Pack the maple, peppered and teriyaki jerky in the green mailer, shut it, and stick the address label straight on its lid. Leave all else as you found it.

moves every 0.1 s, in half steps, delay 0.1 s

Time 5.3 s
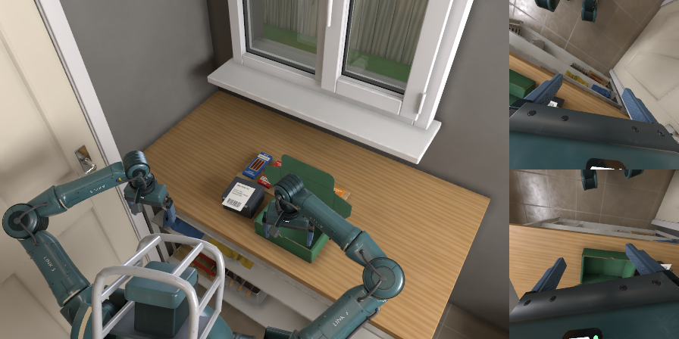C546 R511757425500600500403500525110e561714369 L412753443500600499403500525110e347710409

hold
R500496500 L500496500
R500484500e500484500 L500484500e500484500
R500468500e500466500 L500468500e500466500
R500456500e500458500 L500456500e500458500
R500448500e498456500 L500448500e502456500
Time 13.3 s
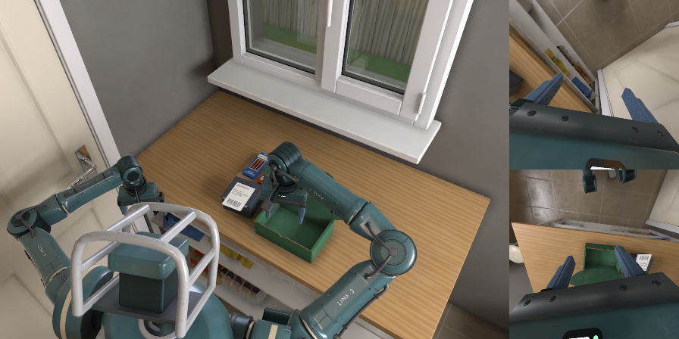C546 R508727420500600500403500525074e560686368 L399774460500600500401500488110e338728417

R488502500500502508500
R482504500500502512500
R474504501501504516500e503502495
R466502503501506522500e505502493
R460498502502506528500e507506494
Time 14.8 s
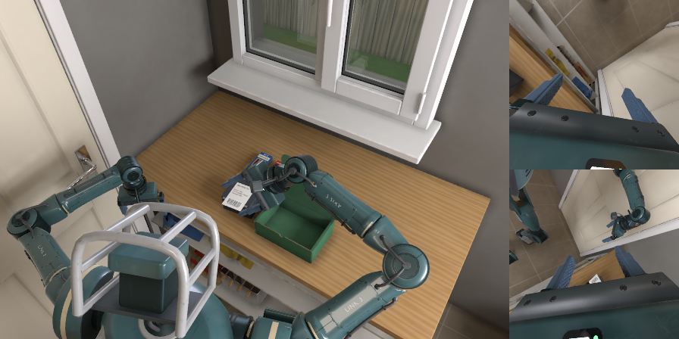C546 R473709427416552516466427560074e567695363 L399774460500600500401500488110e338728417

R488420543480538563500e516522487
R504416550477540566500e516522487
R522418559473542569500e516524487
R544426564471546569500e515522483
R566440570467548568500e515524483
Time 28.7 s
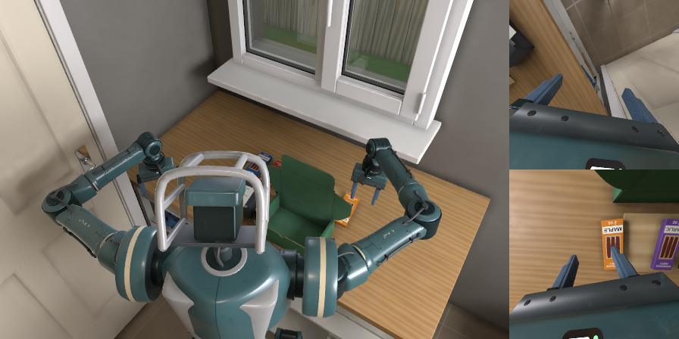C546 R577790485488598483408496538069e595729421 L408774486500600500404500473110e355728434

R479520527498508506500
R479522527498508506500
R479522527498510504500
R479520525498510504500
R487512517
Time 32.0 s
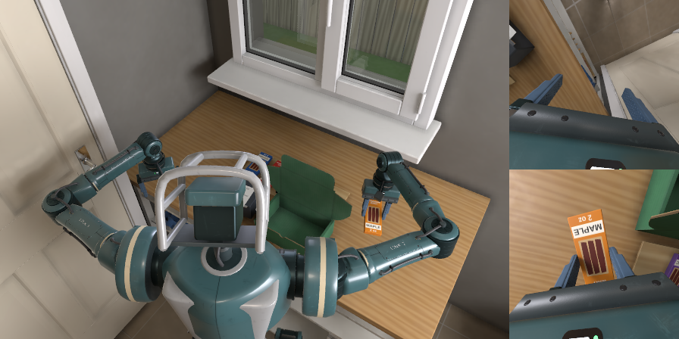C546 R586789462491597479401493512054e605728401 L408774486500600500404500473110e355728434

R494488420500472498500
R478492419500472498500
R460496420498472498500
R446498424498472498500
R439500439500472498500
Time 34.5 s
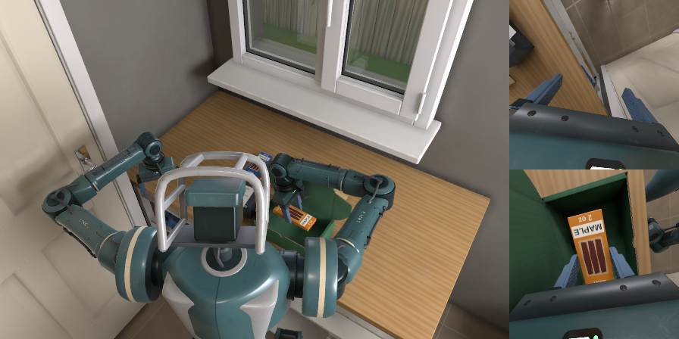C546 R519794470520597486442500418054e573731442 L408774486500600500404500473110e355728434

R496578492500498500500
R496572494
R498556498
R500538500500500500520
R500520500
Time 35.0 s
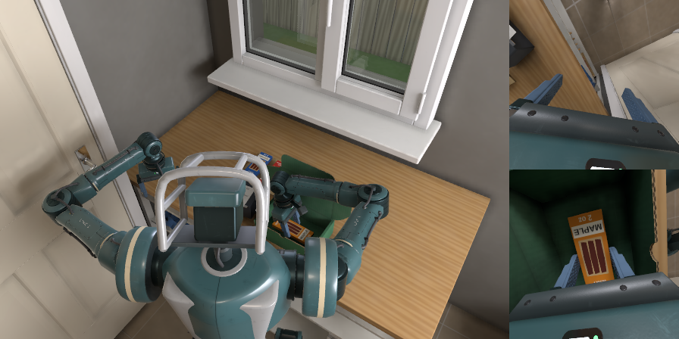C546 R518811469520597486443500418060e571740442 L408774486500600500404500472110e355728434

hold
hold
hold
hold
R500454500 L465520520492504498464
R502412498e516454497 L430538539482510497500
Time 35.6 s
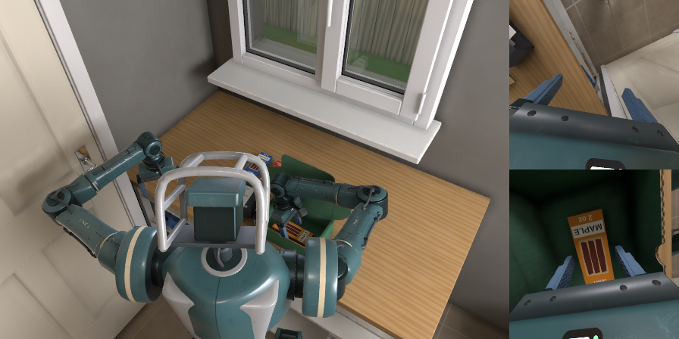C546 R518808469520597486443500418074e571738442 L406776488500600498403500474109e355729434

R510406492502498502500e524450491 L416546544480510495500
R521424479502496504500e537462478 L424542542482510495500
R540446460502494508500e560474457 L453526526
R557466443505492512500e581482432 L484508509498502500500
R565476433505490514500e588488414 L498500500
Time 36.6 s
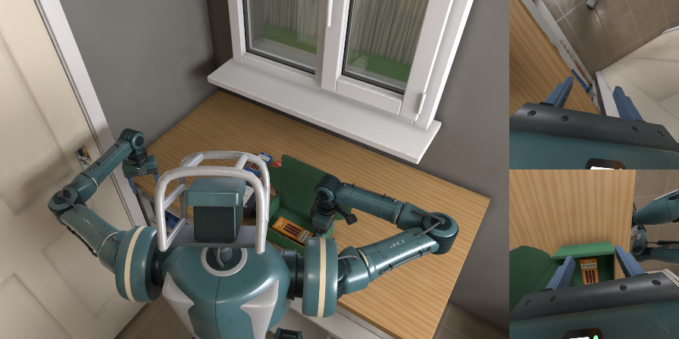C546 R545784442500600497456497410074e606727399 L390784496503599485402500480074e357731436

R564482449505490514500
R562482465507490514500
R557484487507490514500
R552484506505490514500
R547484524505490514500
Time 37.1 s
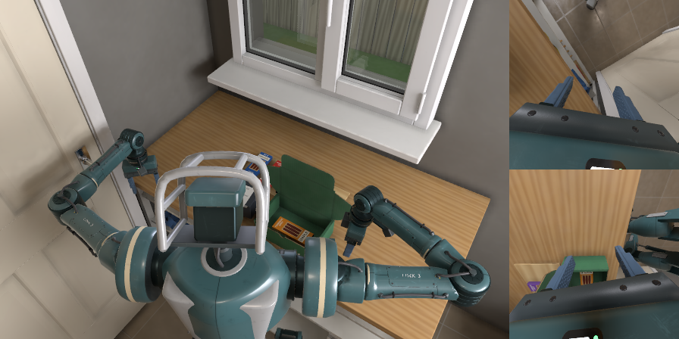C546 R562779434486599502466497406074e608726369 L390784496503599485402500480074e357731436

R542484542507490514500
R539486562507490514500
R534486578505488514500
R530486591507488514500
R529486595507490514500
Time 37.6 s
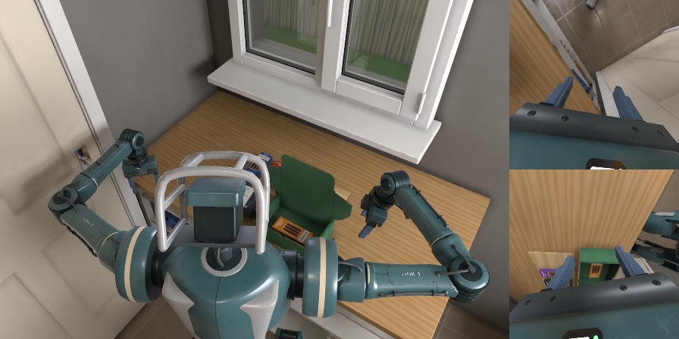C546 R572775452472596505477498403074e609726378 L390784497503599485402500480074e357731436

R529488597507490514500e496498576
R528488591507492514500e491494572
R517494557504496508500
R505500518
hold
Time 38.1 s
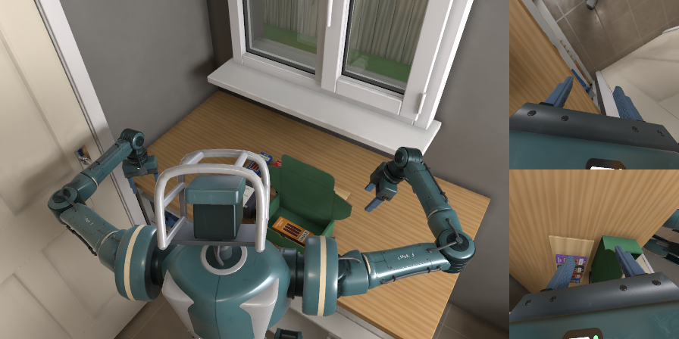C546 R578773470463593506483500401074e607726393 L390784497503599485402500480074e357730436

hold
hold
B500502494
B501504484
B501507472
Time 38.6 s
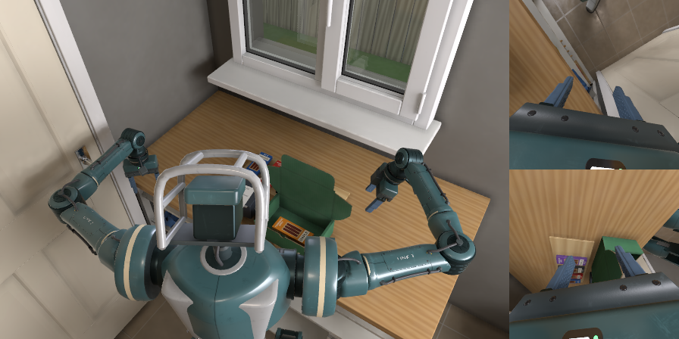C546 R579772468463593507480500402074e607726389 L392784498503599485402500482074e358730439

B502510462
B502514452
B503516444
B503517436
B504518431
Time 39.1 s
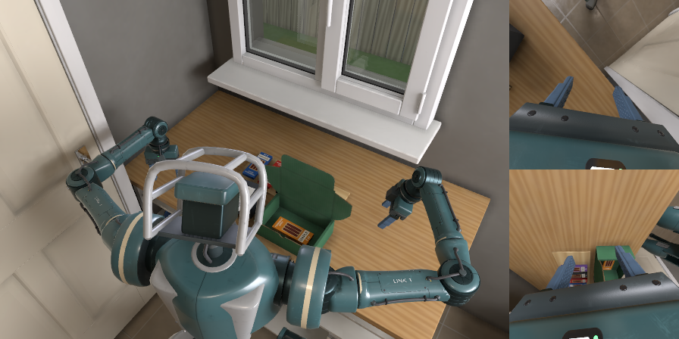C546 R589772448466593514462500408074e601725366 L411784514500599485400500502074e366730463

B504520427
B504521424
B504521423
B504520424
B504519428
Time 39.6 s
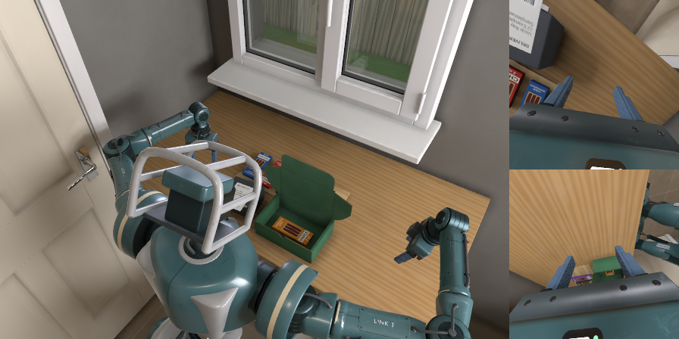C546 R596772415471593524437500423074e583725333 L445784530495599485405500531074e387730494

B504518433
B503517438
B502515445
B502512454
B502510464
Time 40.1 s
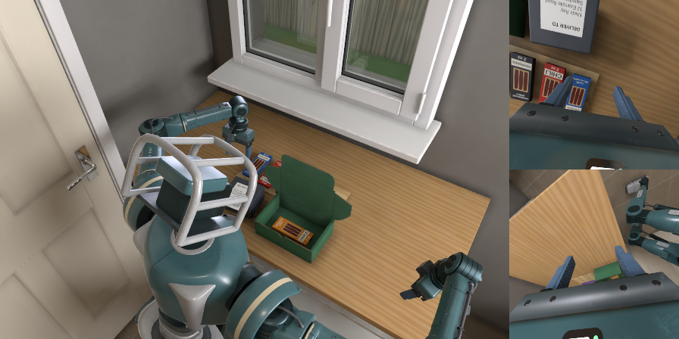C546 R594772389477593530421500439074e564726312 L473784535492599487414500551074e408730513

B501507474
B500504486
hold
hold
hold
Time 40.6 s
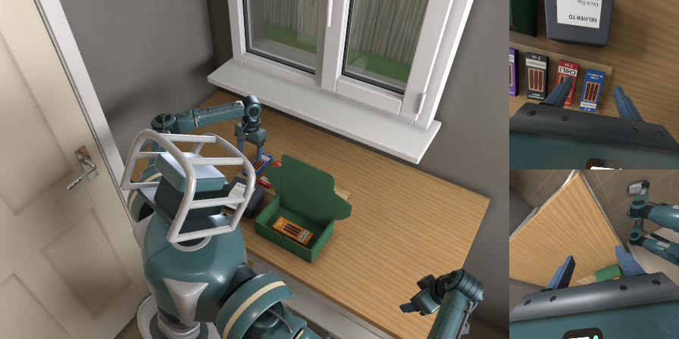C546 R593772384479593531418500443074e559726308 L480784535492599487417500556074e414730517

hold
L544502496
L588506496
L603512490
L597518488
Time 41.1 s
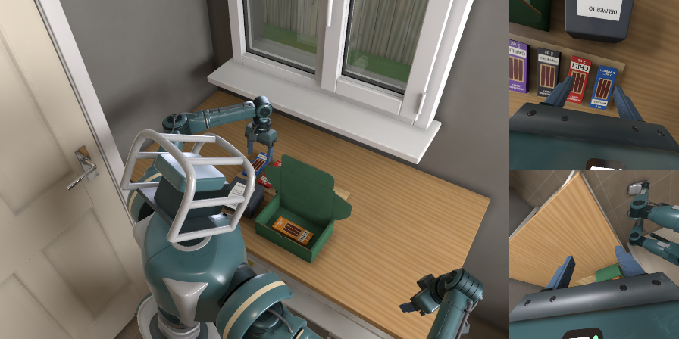C546 R593773384479593531418500443074e559725308 L495785534491599487417500556074e429731517

L592528481
L589540476500500500500
L585548472
L575546471
L547528481
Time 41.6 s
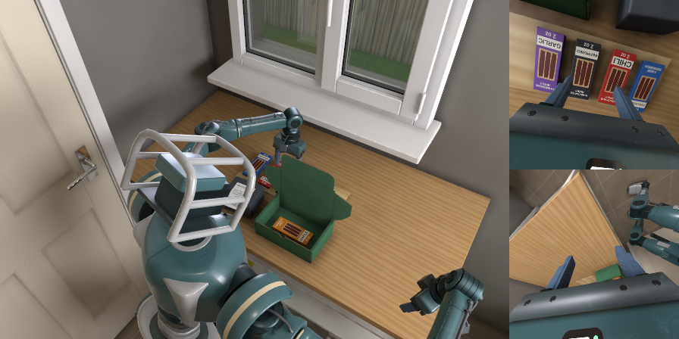C546 R593772384479593531418500443074e559725308 L519796527491599487417500556074e453737510

L515510495
hold
hold
L495530493e493506502
L491560486
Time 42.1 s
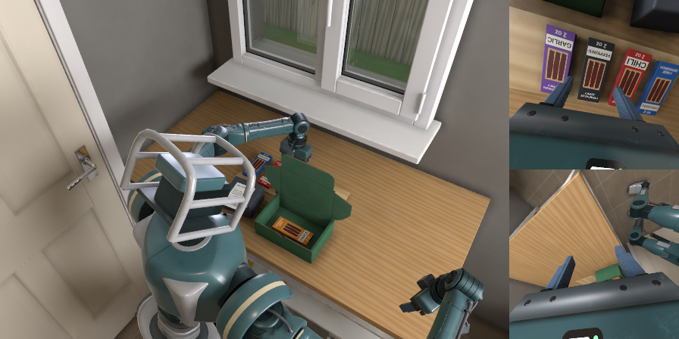C546 R593772384479593531418500443074e559725308 L521800526491599487417500556074e455738509

L491564489
L495548493
L498526496
L500508497
hold
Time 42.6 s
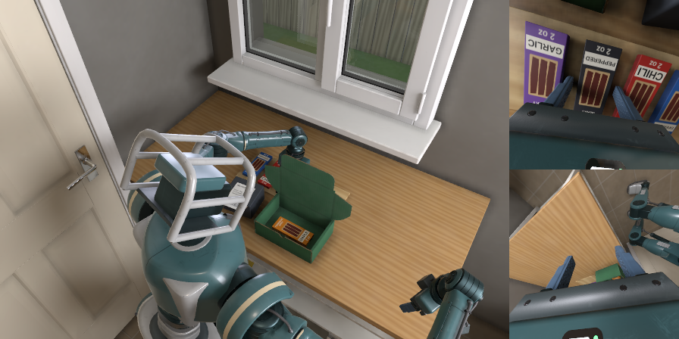C546 R593772384479593531418500443074e559725308 L519811524491599487417500556074e454743508

L500498500500500500479
hold
hold
hold
hold
hold
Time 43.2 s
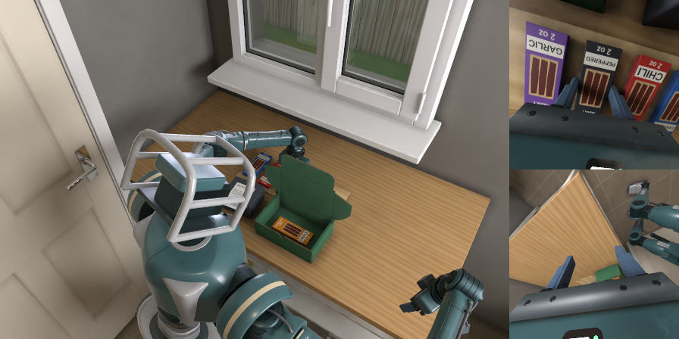C546 R593772384479593531418500443074e559725308 L519811524491599487417500556054e454743508

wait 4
L499454501500504500500
L492412506500508500500
L468410517500514500500
L441430530500522500500
L424440539500528500500e428464526
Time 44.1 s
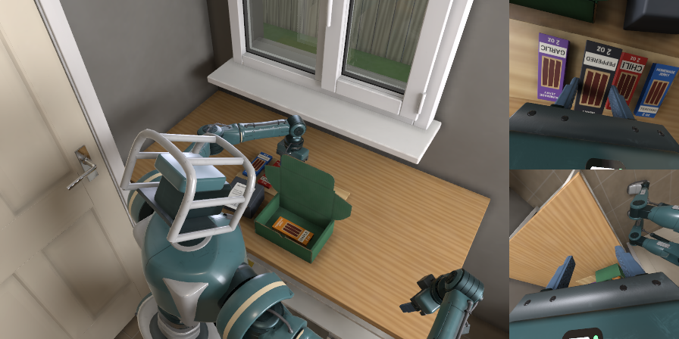C546 R593773383479593531418500443074e559725308 L514795527490599488422500563054e445735513

L416446540499530501500
L417452530499530501500
L420458520499530501500
L424464501499532501500
L428472481500532500500
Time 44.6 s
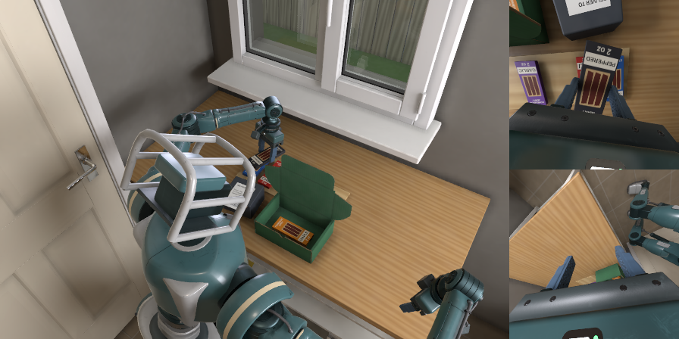C546 R593772384479593531418500443074e559726308 L492781535487599491443500582054e425729517

L433480461500530500500
L436486442499530501500
L441494425499532501500e434494492
L446498414500532500500e441492490
L457502410500530500500e454494491
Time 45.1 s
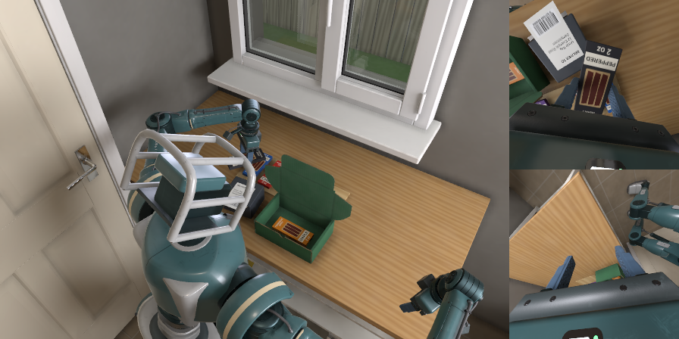C546 R593772384479593531418500443074e559726308 L473777520485599496471500596054e405727515

L472506415499530501500
L493508421499530501500
L516510426499530501500
L540514431497532500500
L559518437497532500500
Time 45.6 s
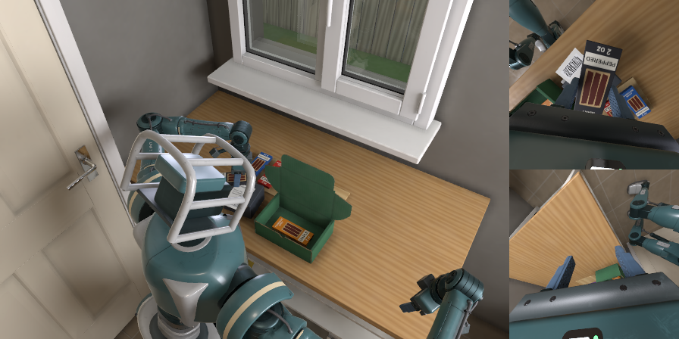C546 R593772384479593531418500443074e559726308 L470779498484599501501499600054e408728516

L578520444500530500500
L589522449500530500500
L594522450500532500500
L594520450500532500500
L594520450499530499500e608506473
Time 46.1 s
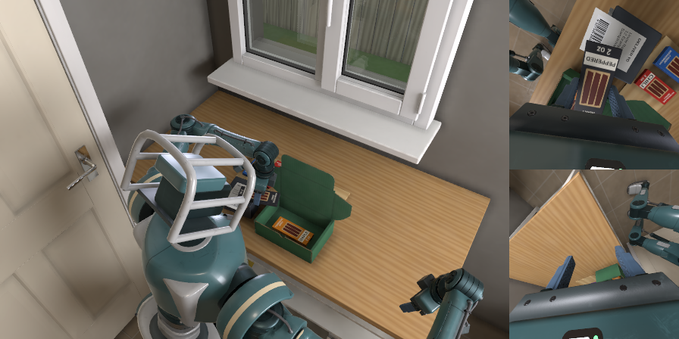C546 R593772384479593531418500443074e559726308 L493785483485599505531500595054e439733515

L595522448499530499500
L594522450501532499500
L585520453501530499500
L552512472499518499500
L517504493
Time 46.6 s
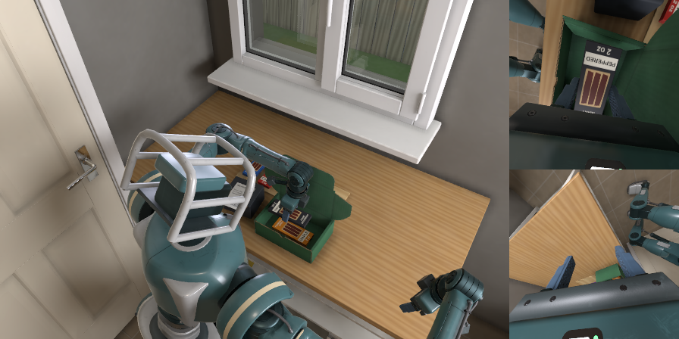C546 R593773383479593531418500443074e559726308 L518790469487599509556500583054e462735505

hold
hold
L497546494
L494590492
L494586495
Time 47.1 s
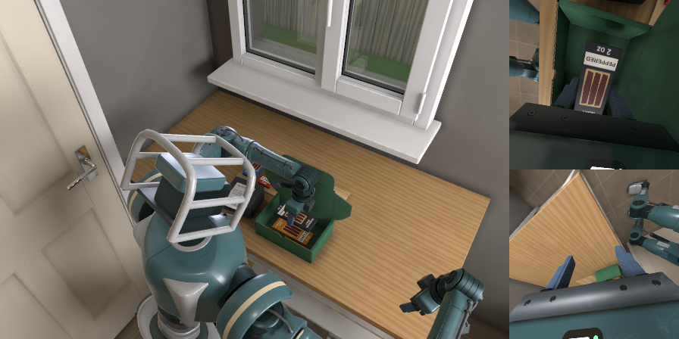C546 R593772384479593531418500443074e559726308 L518798468487599508557501582054e462740504

L497558497501500499520
L499530499
L500508500500500500500
L500500500
hold
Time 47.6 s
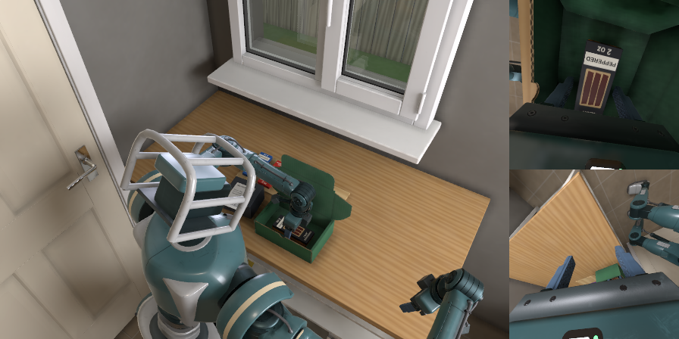C546 R593772384479593531418500443074e559726308 L517809468487599509557500582074e462744503

hold
L500454500e502470507
L496414502500498500500
L479416511500490500500
L459442522500482500500
L439466534500474497500
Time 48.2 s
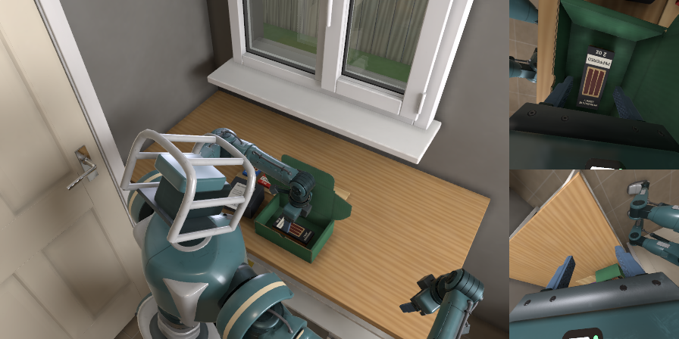C546 R593773383479593531418500443074e559726308 L514794469487599508553500585074e457736508

L424486539501468496500
L416494543500464497500
L417496544500464497500
L417494544500464497500e398488521
L417494544500464497500e397484512
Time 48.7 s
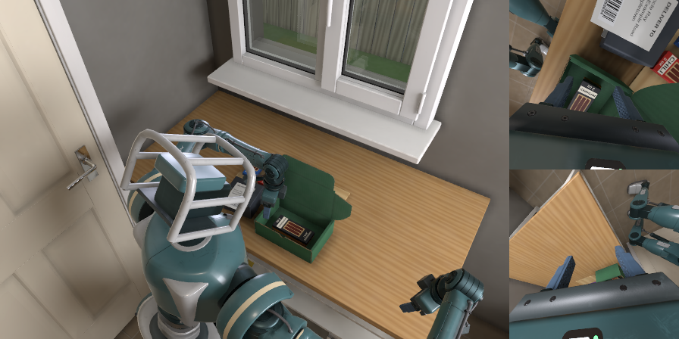C546 R593772384479593531418500443074e559725308 L493790481489599505523498597074e431734516

L419494545501462499500
L427496548503464497500
L440496554501464496500
L456496560500464497500
L477496571500464497500
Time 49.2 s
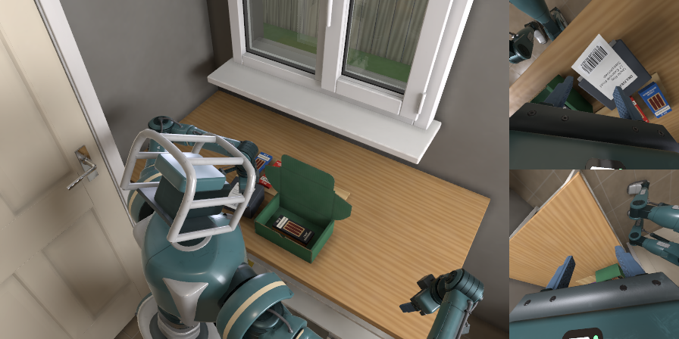C546 R593772384479593531418500443074e559725308 L473788494492600502487497599074e404731515

L497498578503464497500
L513498584503464497500
L524498587500464497500
L529498588501464496500
L530498589501464496500
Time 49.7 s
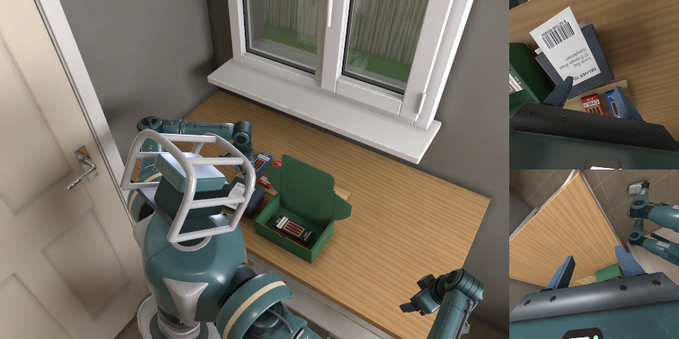C546 R593772384479593531418500443074e559725308 L475788517494600500454498589074e404731515

L530498589501466496500e532496507
L530500589503464497500e537494507
L529500591503464497500
L528504585501466496500
L522532563503468497500
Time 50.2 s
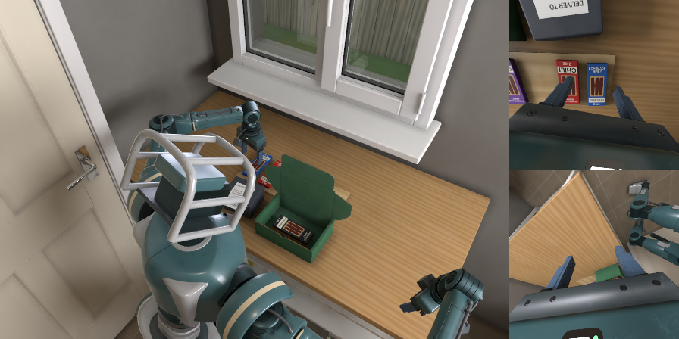C546 R593772384479593531418500443074e559725308 L484787542498600499426499567074e415731517

L512558535503474497500
L506544514503486497500
L503516503
hold
hold
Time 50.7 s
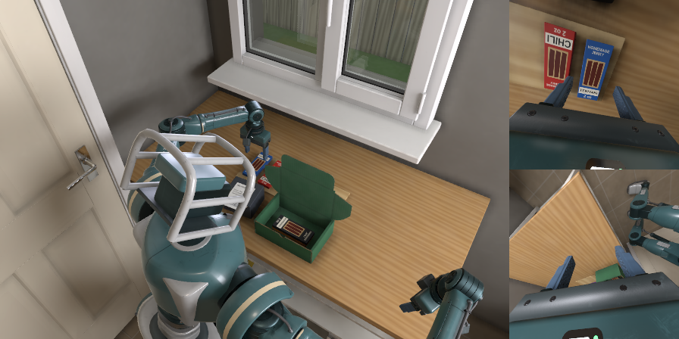C546 R593772384479593531418500443074e559725308 L486796549500600500416500555074e419734517

L500536500
L501568499
L503570497
L501554499
L500528500
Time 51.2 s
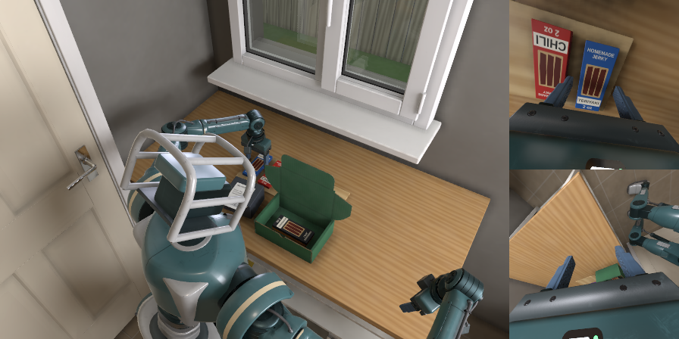C546 R593773384479593531418500443074e559725308 L486808549500600500416500555074e420740516

hold
hold
L500500500500500500479
hold
hold
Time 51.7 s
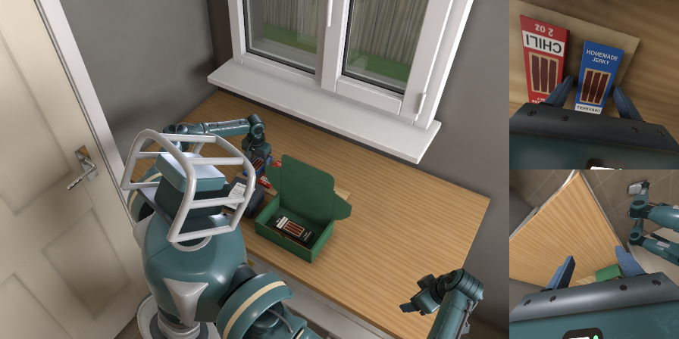C546 R593772384479593531418500443074e559725308 L487811549500600500416500555067e421740516

L500498500
hold
hold
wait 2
L503500500
hold
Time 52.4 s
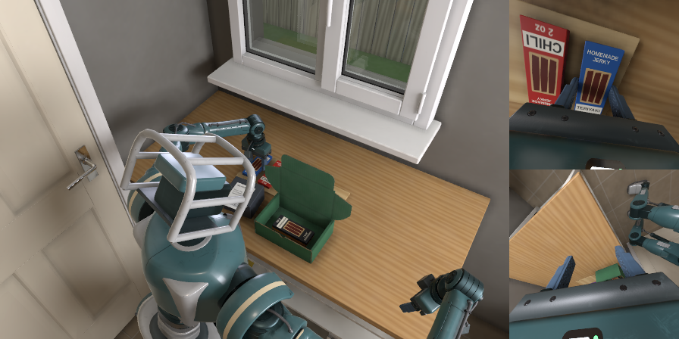C546 R593772384479593531418500443074e559725308 L487811549500600500416500555054e421740516

hold
hold
L500452500500508500497e493476505
L500408497500518500508e488456508
L497400489500524500500e482462505
L492418476499528501500e479472503
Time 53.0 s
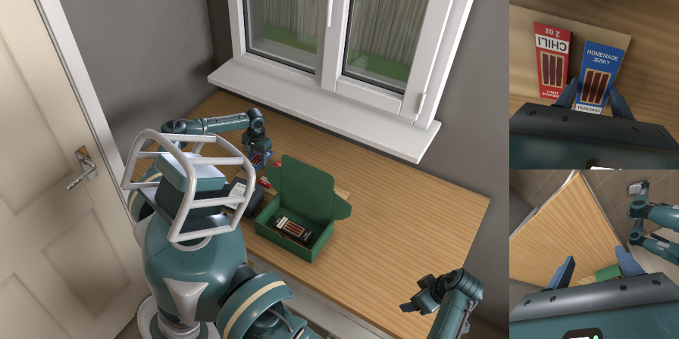C546 R593772384479593531418500443074e559726308 L487798548500600500422500562054e418734517

L486446455499530501500
L480466436500532500500
L473484419500534500500
L470496408500536500500
L468502404499536501500
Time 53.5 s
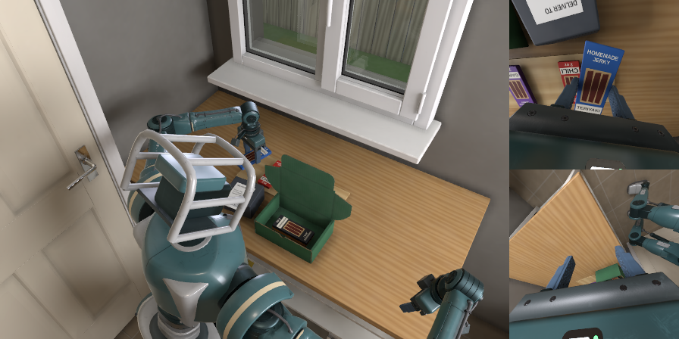C546 R593772384479593531418500443074e559726308 L481787532500600501445499583054e406731515

L469504402497536500500
L469504402497536500500
L472502405499536501500
L484502407499538501500
L501504415499536499500e513496504
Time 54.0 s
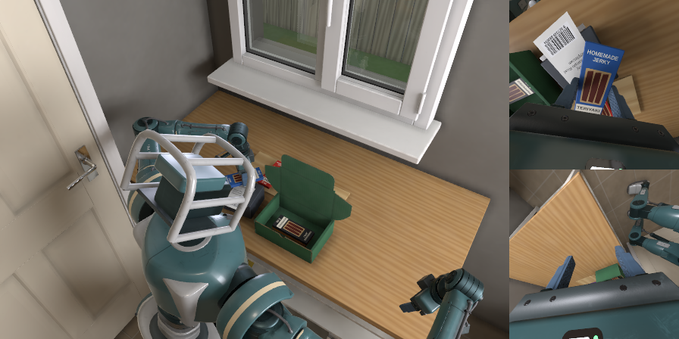C546 R593772384479593531418500443074e559726308 L473787505500600501477499597054e398731514

L523504424499536499500e540502509
L542504433499536501500e565510515
L564508441499536501500
L582506448500536500500
L590504451500536500500
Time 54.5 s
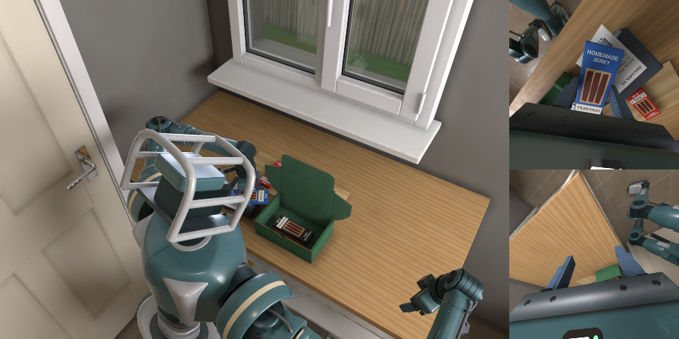C546 R593773384479593531418500443074e559725308 L483789486499600500512500599054e418733517

L590506451499536499500
L590506451499536499500
L588506453501536499500e604502478
L591506453501538499500e602498471
L583506456499534499500
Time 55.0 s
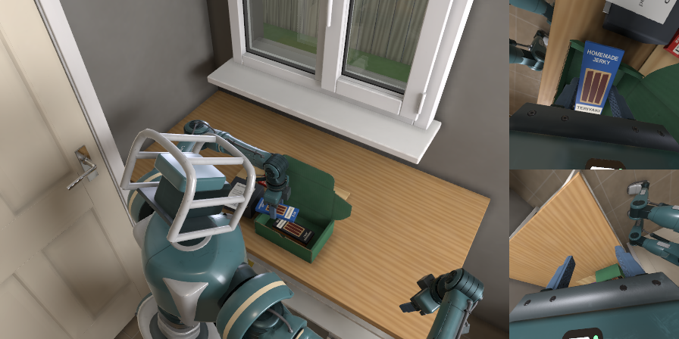C546 R593773384479593531418500443074e559725308 L508790473499600500546500589054e448735512

L551502473499520499500
L517500491
hold
L499500501
hold
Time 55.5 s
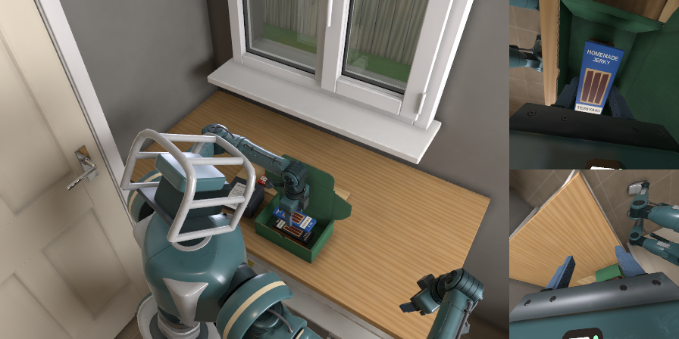C546 R593772384479593531418500443074e559725308 L517791468500600500557500582054e455736509

hold
L499538501
L499574501
L500572500
L500546500501500499520
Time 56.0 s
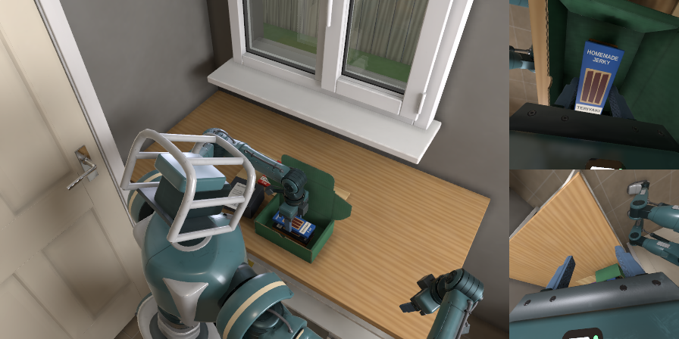C546 R593773384479593531418500443074e559725308 L517803468500600499557501582054e454742508

L500522500
hold
L500500500
hold
hold
L500460500
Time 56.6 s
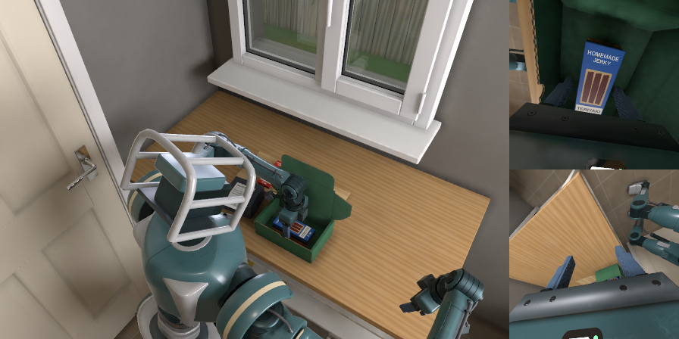C546 R593772384479593531418500443074e559725308 L517806468500600500557500582074e454743508

L499426499499502499460
L490432493494506495500
L481460491490510491500e464484519
L474482487485514484500e449494521
L468496485482518481500
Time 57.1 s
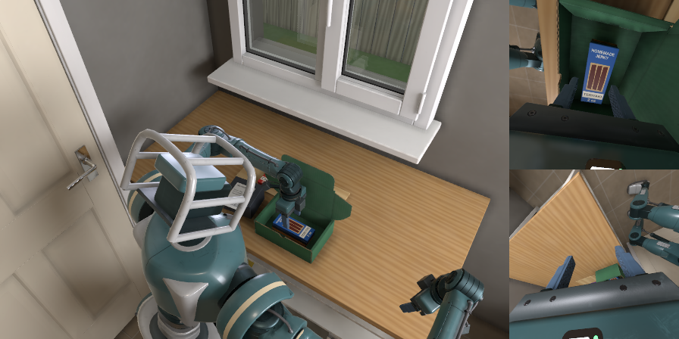C546 R593773384479593531418500443074e559726308 L515792466506600494561501579048e447738512

L465500482482520481500
L467500483483518480500
L467502483482518481500
L468502485484518482500
L480500490489510488500
